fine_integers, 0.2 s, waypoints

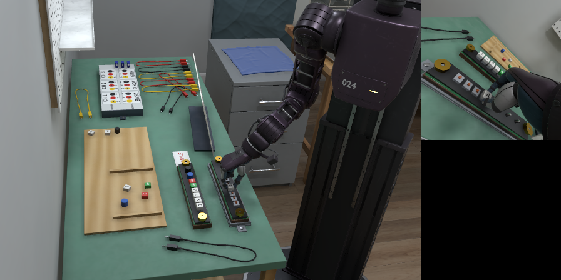R 251 -258 48, 0 0 -100, 69 -73 0, 5, tips 13 27 104, 13 51 105, 5 38 52, -9 36 47, -18 35 43. Base. Camera 1223 226 896, -73 -42 -54, -54 84 7
25128,-25841,4836,29187,11590,65,486,1314,2708,10437,1344,5098,10532,500,3809,5222,-891,3598,4681,-1821,3468,4261,0,0,0

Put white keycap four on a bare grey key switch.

25235,-25815,4004,29215,11599,28,0,1895,5844,8928,1899,2194,8970,498,3812,5215,-910,3620,4647,-1784,3466,4262,8,3,3
